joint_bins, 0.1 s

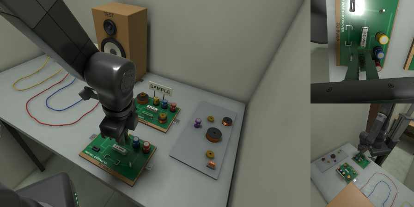R joints -36 27 124 4 26 79, 330 127 901, 3 6 -100, 72 69 6, 11. Torso joints 477. Base. Camera 243 -175 1310, 40 64 -66, 87 -50 5

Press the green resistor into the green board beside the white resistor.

122 134 135 133 113 140 0 128 128 128 128
